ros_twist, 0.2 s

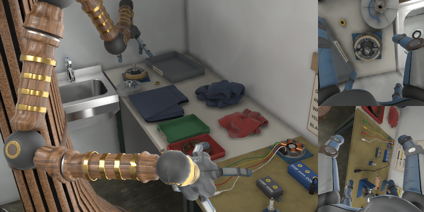R 461 -478 206, 48 55 -68, 88 -31 37, 195, tips 0 -110 179, 109 0 179, 0 109 179, -109 0 179. L 313 753 145, -1 -11 -99, -69 -71 9, 162, tips 0 92 179, 146 0 158, 0 -90 179, -146 0 158. Base. Camera 219 -1336 962, 10 87 -49, 99 -14 -5

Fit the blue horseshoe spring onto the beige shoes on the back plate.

right_twist: {linear: {x: 0.000, y: 0.000, z: 0.000}, angular: {x: 0.00, y: 0.00, z: 0.00}}
right_gripper: {position: 0.195}
right_thumb: {thumb_x: 0.000, thumb_y: 0.000, thumb_z: 0.000}
right_index: {index_x: 0.000, index_y: 0.000, index_z: 0.000}
right_middle: {middle_x: 0.000, middle_y: 0.000, middle_z: 0.000}
right_ring: {ring_x: 0.000, ring_y: 0.000, ring_z: 0.000}
left_twist: {linear: {x: 0.000, y: 0.000, z: 0.000}, angular: {x: 0.00, y: 0.00, z: 0.00}}
left_gripper: {position: 0.147}
left_thumb: {thumb_x: 0.000, thumb_y: -0.025, thumb_z: 0.000}
left_index: {index_x: 0.000, index_y: 0.000, index_z: 0.000}
left_middle: {middle_x: 0.000, middle_y: 0.034, middle_z: -0.001}
left_ring: {ring_x: 0.000, ring_y: 0.000, ring_z: 0.000}
cmd_vel: {linear: {x: 0.000, y: 0.000}, angular: {z: 0.00}}
